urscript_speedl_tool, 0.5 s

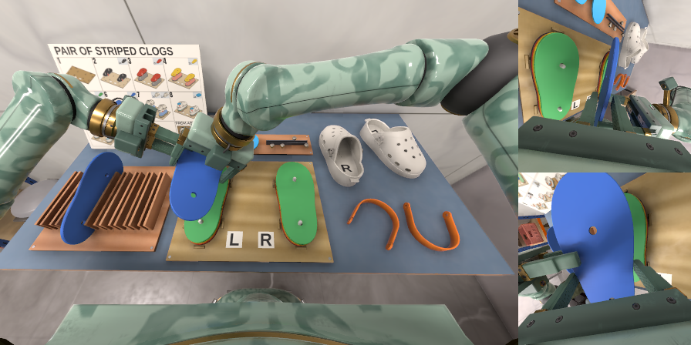R -125 299 219, -60 80 0, 80 60 -1, 98. L -160 282 258, 82 57 -1, 57 -82 0, 24. Base. Head 0 55. Camera 457, 0 82 57, 100 0 0

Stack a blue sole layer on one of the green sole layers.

speedl(in_tool([-0.003, 0.005, 0.014, -0.13, 0.01, -0.01]), a=5) # right
rq_move(30) # right
speedl(in_tool([-0.008, -0.063, -0.137, 0.32, 0.02, 0.01]), a=5) # left
rq_move(198) # left
set_base([0.000, 0.000, 0.000])
set_head([0.00, 0.00])
